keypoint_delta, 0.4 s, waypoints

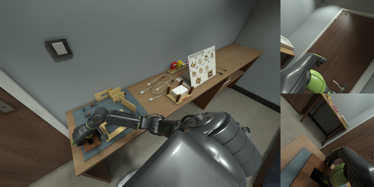R -317 594 209, -24 97 8, -80 -15 -58, 24, tips 15 27 124, 24 66 125, 7 66 125, -10 40 61, -21 40 54. L -485 245 -182, -24 0 97, 92 33 23, 96, tips 15 12 123, 21 -106 124, 4 -106 125, -13 -107 122, -28 -104 102. Base. Head -40 45. Camera 632, 0 71 70, 100 0 0

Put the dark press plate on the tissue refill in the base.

R499475500489498492513502510t501516496i499492498m500493497r500501497l500500498 L500500500500500500500500500 B500500500 E500500
